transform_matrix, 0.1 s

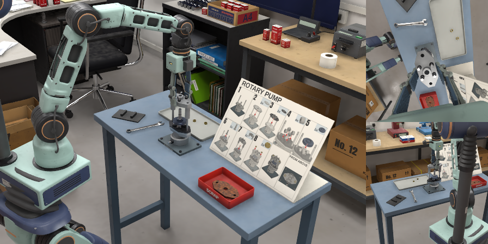R 471 -211 205, 0 0 -100, 97 -25 0, 53. Base. Camera -782 -1147 981, 70 52 -49, 60 -80 2
matrix: 0.247 0.969 0.002 0.471 0.969 -0.247 0.005 -0.211 0.005 0.001 -1.000 0.205; gripper: 0.053
base: 0.000 0.000 0.000

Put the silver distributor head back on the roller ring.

matrix: 0.246 0.969 0.001 0.471 0.969 -0.246 0.005 -0.211 0.005 0.000 -1.000 0.181; gripper: 0.042
